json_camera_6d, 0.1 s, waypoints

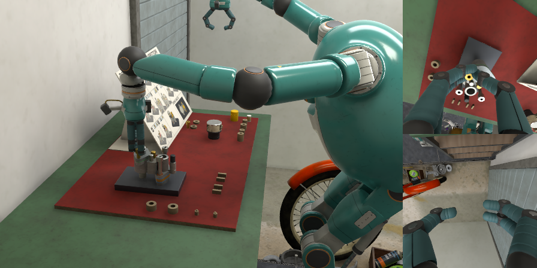R 77 -459 1902, -3 92 39, -98 -9 15, 42, tips 0 -30 129, 12 29 130, -12 29 130. L -172 38 1139, -2 92 39, -18 -39 90, 0, tips 0 11 144, 12 4 141, -12 -12 146. Base. Camera 610, 2 -92 -39
{"right": {"position": [0.077, -0.459, 1.902], "rotation": [-0.178, 0.381, -0.907, -0.984, -0.093, 0.154], "gripper": 0.042, "thumb": [0.000, -0.030, 0.129], "index": [0.012, 0.029, 0.130], "middle": [-0.012, 0.029, 0.130]}, "left": {"position": [-0.172, 0.038, 1.139], "rotation": [-0.983, 0.051, -0.178, -0.183, -0.392, 0.901], "gripper": 0.000, "thumb": [0.000, 0.011, 0.144], "index": [0.012, 0.004, 0.141], "middle": [-0.012, -0.012, 0.146]}, "base": [0.000, 0.000, 0.000]}

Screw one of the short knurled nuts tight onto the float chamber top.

{"right": {"position": [0.078, -0.460, 1.901], "rotation": [-0.188, 0.371, -0.909, -0.982, -0.093, 0.165], "gripper": 0.041, "thumb": [0.000, -0.030, 0.129], "index": [0.012, 0.029, 0.130], "middle": [-0.012, 0.029, 0.130]}, "left": {"position": [-0.170, 0.039, 1.137], "rotation": [-0.987, -0.086, 0.138, 0.160, -0.384, 0.909], "gripper": 0.000, "thumb": [0.000, -0.010, 0.133], "index": [0.012, 0.010, 0.137], "middle": [-0.012, 0.007, 0.137]}, "base": [0.000, -0.001, 0.000]}
